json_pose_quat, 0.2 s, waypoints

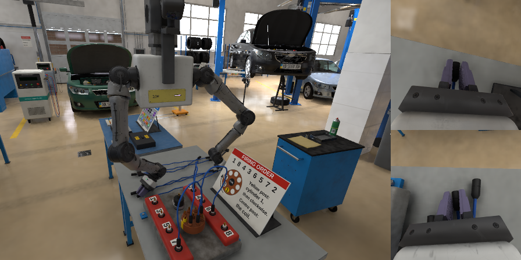R 125 -186 22, 26 -72 -64, -94 -34 0, 16. L 74 422 41, -9 58 -81, 99 17 0, 17. Base. Camera 1182 -300 849, -85 37 -37, 38 92 4
{"right": {"position": [0.125, -0.186, 0.022], "rotation": [0.243, 0.740, -0.523, 0.346], "gripper": 0.016}, "left": {"position": [0.074, 0.422, 0.041], "rotation": [0.235, -0.613, -0.727, -0.201], "gripper": 0.017}, "base": [0.000, 0.000, 0.000]}

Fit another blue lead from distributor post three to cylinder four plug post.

{"right": {"position": [0.124, -0.191, 0.025], "rotation": [0.244, 0.740, -0.523, 0.346], "gripper": 0.000}, "left": {"position": [0.074, 0.422, 0.042], "gripper": 0.000}, "base": [0.000, 0.000, -0.001]}
